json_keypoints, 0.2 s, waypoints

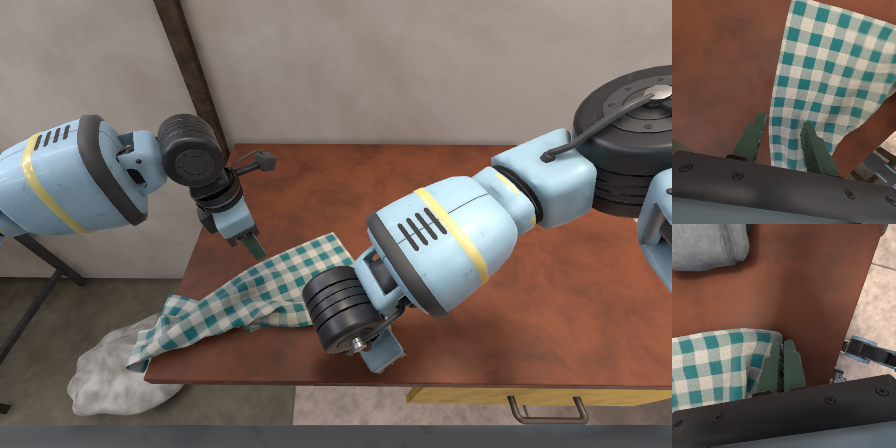R 350 -75 844, 18 -33 -93, -87 -49 1, 3. L 494 147 910, 4 -17 -98, -88 -46 5, 43. Base. Head 0 50. Camera 175 0 1343, 64 0 -77, 0 -100 0
{"right": {"points": [328.1, -35.0, 954.8, 360.0, -69.1, 843.6, 339.7, -80.6, 843.8]}, "left": {"points": [490.0, 168.0, 1028.4, 466.6, 132.9, 911.8, 521.9, 162.0, 908.7]}, "base": [0.0, 0.0, 0.000], "head": [0.000, 0.872]}

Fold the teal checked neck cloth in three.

{"right": {"points": [328.1, -35.2, 954.4, 361.0, -68.7, 843.2, 338.4, -81.4, 843.4]}, "left": {"points": [523.0, 132.4, 1025.9, 492.1, 99.1, 910.5, 552.2, 115.6, 906.5]}, "base": [0.0, -0.1, 0.000]}
